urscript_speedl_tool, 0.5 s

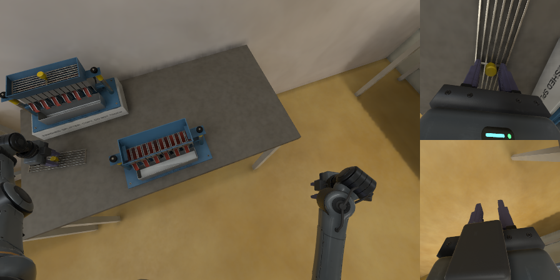R 398 734 81, 0 100 0, 16 0 99, 36. L -710 840 232, 0 100 0, -17 0 99, 40. Base. Camera 866, 0 93 36, 100 0 0

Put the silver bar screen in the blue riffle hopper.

speedl(in_tool([0.000, 0.000, 0.000, 0.00, 0.00, 0.00]), a=5) # right
rq_move(158) # right
speedl(in_tool([0.000, 0.001, -0.002, 0.00, 0.00, 0.00]), a=5) # left
rq_move(222) # left
set_base([0.000, 0.000, 0.000])
